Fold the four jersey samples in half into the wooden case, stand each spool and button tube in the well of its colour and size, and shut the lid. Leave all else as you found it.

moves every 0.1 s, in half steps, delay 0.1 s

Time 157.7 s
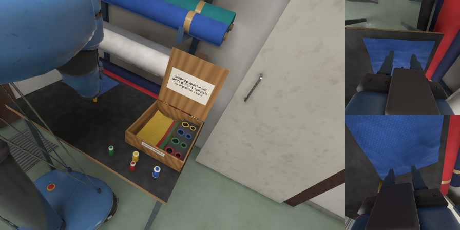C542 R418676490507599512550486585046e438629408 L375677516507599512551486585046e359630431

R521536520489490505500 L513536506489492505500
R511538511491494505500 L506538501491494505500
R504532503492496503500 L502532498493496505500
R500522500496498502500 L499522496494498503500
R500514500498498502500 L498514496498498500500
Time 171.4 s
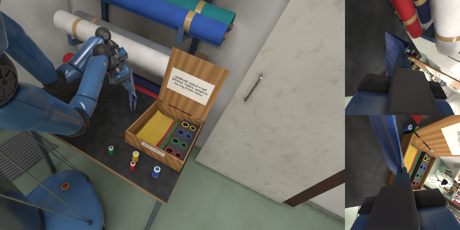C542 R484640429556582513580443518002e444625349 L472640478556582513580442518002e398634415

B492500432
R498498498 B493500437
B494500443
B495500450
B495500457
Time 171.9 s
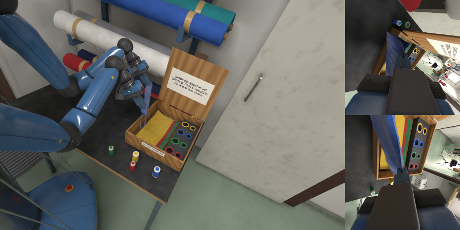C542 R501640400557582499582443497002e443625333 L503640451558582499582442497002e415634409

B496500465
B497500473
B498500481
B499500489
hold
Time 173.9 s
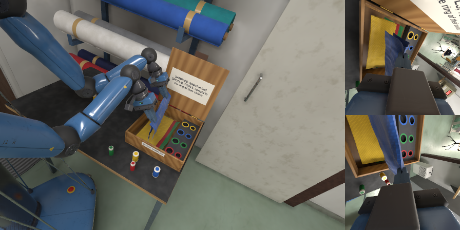C542 R516641384552584486581446479002e446622328 L529641432552584486581446478002e434629407

R536502497502512504500 L557500491502512504500
R536502497501512504500 L555500491503512506500
R538502497501512506500 L555502489503512506500
R538504497503512506500 L555504491502512504500
R534508496503512506500 L551508489502510504500
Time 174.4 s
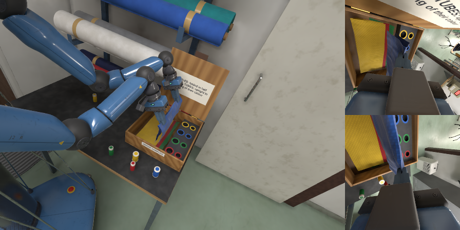C542 R527642383546587482581451468002e454616332 L545642429546587482581451467002e448619410

R530514496503510506500 L545512490503508506500
R528520494505506507500 L537520491503506508500
R523528493505502507500 L529528490503504508500
R517534494503502508500 L519534492505502507500
R511538495503500508500 L513536494505500507500
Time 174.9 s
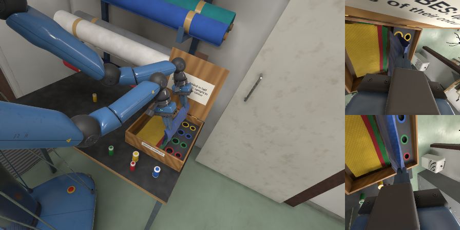C542 R535648381539590482582457461002e461611332 L556648426538590481582457461002e459609410

R507538495505500505500 L508538497503500506500
R502536498503500506500 L502536500502500504500
R496532502 L496532502
R491530505502500502500 L490528503500500502500
R483526506502500502500 L483526506500500502500
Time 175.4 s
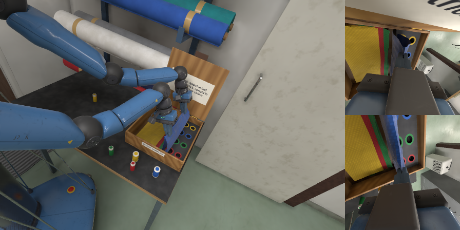C542 R536658381534593483584462460002e463611331 L557659426534592484583462460002e461607410

R477522509 L479522509502500504500
R475518511502500502500 L475518511
R475516511502500504500 L473518513
R473516511 L471518514500500502500
R471518514500500502500 L471516512
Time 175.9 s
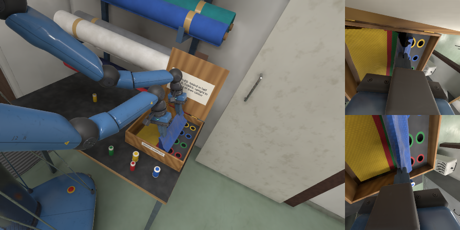C542 R530664384532594485584465460002e460613331 L551665429533593484584464460002e457611410

R471516514500500502500 L471516512502500502500
R471516512 L471516514502500504500
R471516512502500504500 L473516513
R473518511 L473518511501500504500
R473520511501500504500 L475520511
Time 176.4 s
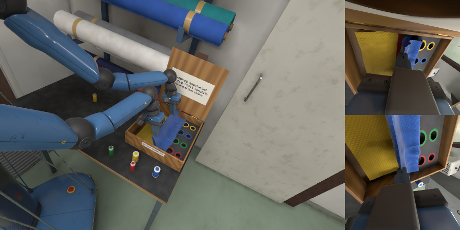C542 R522669388530594486585467460002e456615332 L543670433530594485585467459002e452616410

R473520511501500504500 L475520511502500504500
R475520511502500504500 L475520511502500504500
R477522511502500504500 L477520511502500504500
R479522509503500506500 L479522509503500506500
R481522508503500506500 L481524508503500506500
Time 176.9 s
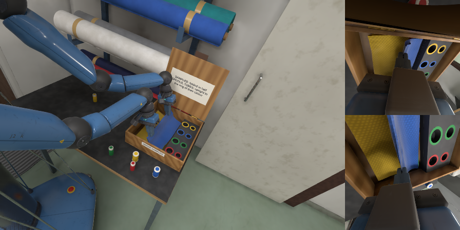C542 R515676391527595487586470459002e454615333 L537675436527595487586470459002e448619411

R483522508503500506500 L481522508503500506500
R483520508503500506500 L483520508503500506500
R485520506503500508500 L485520506503500508500
R487520506505500507500 L487520506503500508500
R491516505505500505500 L491516505505500505500
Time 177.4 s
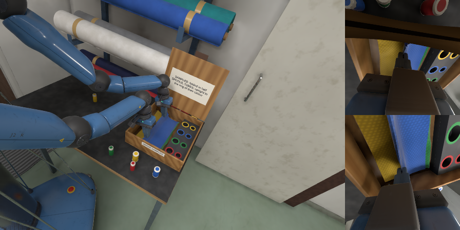C542 R510682393521597490588477458002e453615333 L532682438521597490588477458002e447620411

R490512503503500506500 L493512505505500505500
R492508501 L492508501
R496506501500500502500 L496504501500500502500
R498502500500500502500
hold
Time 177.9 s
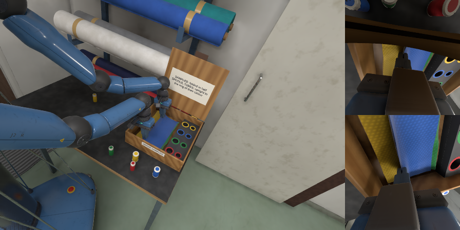C542 R509685394517598492589481458002e454615333 L530684439517598492588481457002e447619411

R500500500
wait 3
R498498500500500500510 L498500500500500500510
R498498500500500500505 L498500500500500500505
R498500500500500502508 L498500500500500502508
R498500500 L496498502
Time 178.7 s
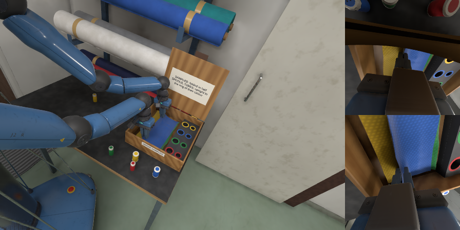C542 R508684394517598492589481458011e454615334 L530685439517598492588481458003e447619411

R498500500502500500510 L496498502502500502511
R496498502
R494496503500500502505 L498496500500500500511
R496490502 L496490501
R496482501500500500504 L494482501500500500505
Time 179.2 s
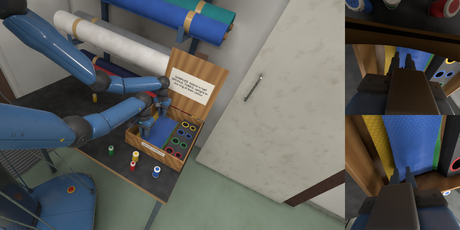C542 R508684394516598492589483458019e454615333 L529684439516598492589482457019e447619411

R494470499 L494472501
R494460499500500498507 L494460499500500498506
R496450497498500496500 L494448497498500496500
R495444493497500494505 L489444495497500494505
R492446487499502494500 L480446499499502494500
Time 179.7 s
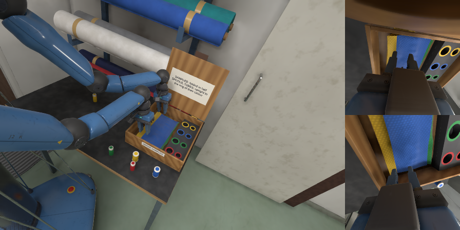C542 R506673394518598492589480458035e452616332 L528673439518598492588480458035e445621410

R492454481501502494503 L466454502501506494500
R493468475507504495500 L446468507505510495500
R492482469510506497500 L429482513508512499500
R490490467512506497500 L422490518510514499500
R490494465514506496504 L418494519512516498500
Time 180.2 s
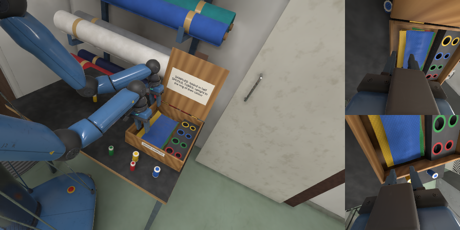C542 R504664387522597497586478454038e448623326 L514664441522597494584478450035e435628408

R491496463514508498500 L414498519512516498500
R491498465514508498500 L412498521512516498500
R493500463512506498500 L412500521512516498500
R493502461512508498500 L412504521512516498500
R493502459510508499500 L410506522510518501500
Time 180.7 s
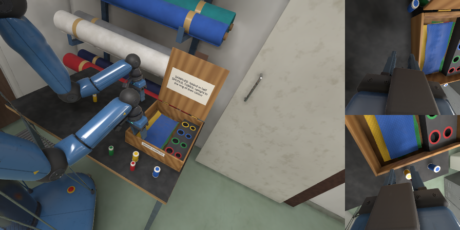C542 R502663377525597508582483445042e442631313 L490663447524597502574483435035e417636403

R492504457508508501500 L408508522508520501500
R494506456508508501500 L406510522508520501500
R494508456508510501500 L406510522508518501500
R494506456508510501500 L408510520508518501500
R494506454508508501500 L408510520508520499500
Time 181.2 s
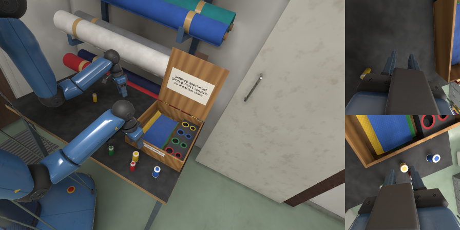C542 R500665365525596514577489437042e436636302 L464666454526597505561488421035e402639395

R492506455508508501500 L406510522510520499500
R494506456506510501500 L406508522510520499500
R494508456508510501500 L408510522508520499500
R494508456508510501500 L408510524508520499500
R494506456508510499500 L408510524508520499500
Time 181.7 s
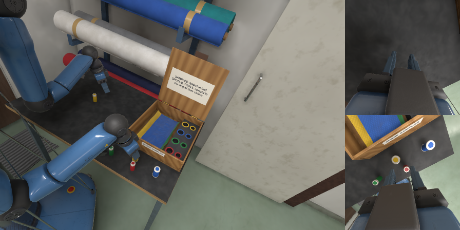C542 R498667352526594520571495430042e428639291 L438668460529595508544494410035e394640386

R492506457508508499500 L408510522508518499500
R495506460506508499500 L418508521508516499500
R496504466506508499500 L430508517506514499500
R497502478 L449506513504512499500
R498504486502502500500 L469504510502508500500
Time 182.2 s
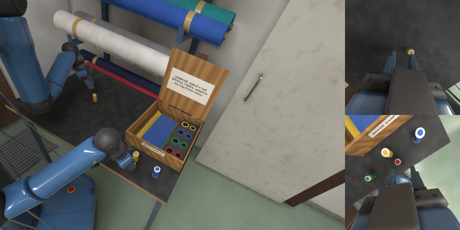C542 R496668342528593524566499424042e420640283 L415671465533594509529499404035e395640383

L487502506
R500500498
hold
hold
hold
B505497504
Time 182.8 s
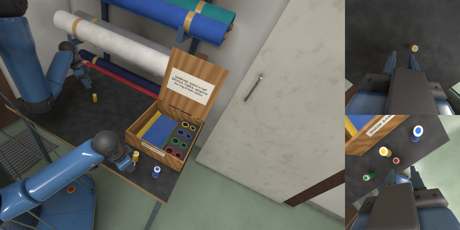C542 R496668341529593524565500424042e418640282 L413671466533594509526500404035e395640385

B513491510
B522484517
B530480522
B535477526
B536476527
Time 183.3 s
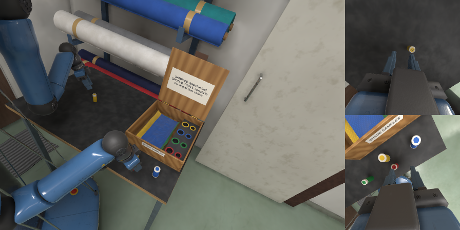C542 R505668342528593526569499427042e430640279 L415671463533594510531499405035e402640381

B535476527
B531479525
B525483520
B517488514
B509494507
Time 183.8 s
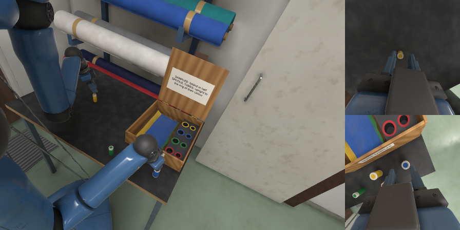C542 R525669346525593528575500434042e456640276 L424671458531594513540500408035e418640375

hold
hold
hold
hold
hold
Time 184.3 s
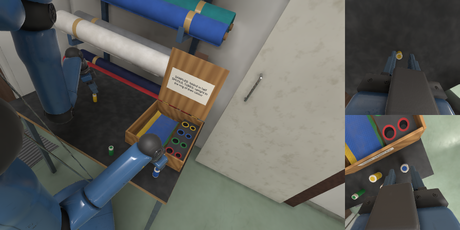C542 R526668347525593528576500435042e459640276 L424671457531594514541500409035e420640374

B500500500
R502504500 L500502500
R500510500 L494508501500502500500
R500518498 L492514501498506502500
R504528498 L492518501499508504500
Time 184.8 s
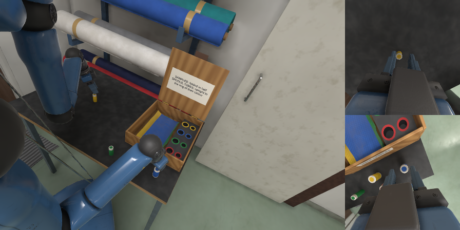C542 R527670347524593529576500435042e459640276 L424672457531594513540500409035e420640374

R506534499 L494524501501508504500
R506536499 L494528501500508502500
R502536498 L494528501498506502500
R500532498 L494528503
R500526500 L498526500
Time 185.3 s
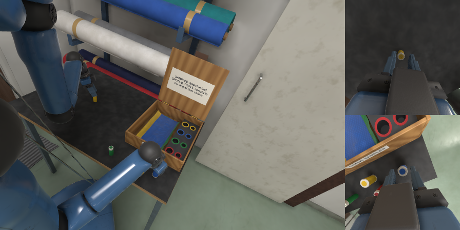C542 R528679346524593528576500435042e457640275 L422679458529595510534500406035e419640375

R500522500 L500522500
R500516500 L500516500
R500510500 L500510500
hold
hold
